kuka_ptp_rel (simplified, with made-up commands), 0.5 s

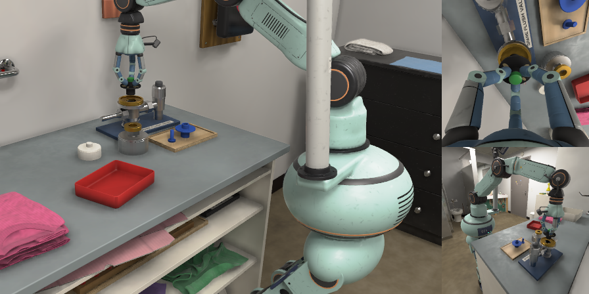R joints -11 44 56 -1 72 -118, 620 119 171, 0 1 -100, -63 77 1, 17, tips 0 -17 145, 15 8 146, -14 8 146. Torso joints 268. Base. Camera -522 1158 607, 55 -74 -39, -79 -61 7

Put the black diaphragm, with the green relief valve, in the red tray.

PTP_REL {A1 -7.15, A2 -7.08, A3 14.19, A4 -1.08, A5 -6.90, A6 7.67}
GRIP(1.9)
SET_thumb({thumb_x 0.0, thumb_y -2.1, thumb_z 1.0})
SET_index({index_x 2.2, index_y 0.9, index_z 1.9})
SET_middle({middle_x -1.9, middle_y 1.1, middle_z 1.9})
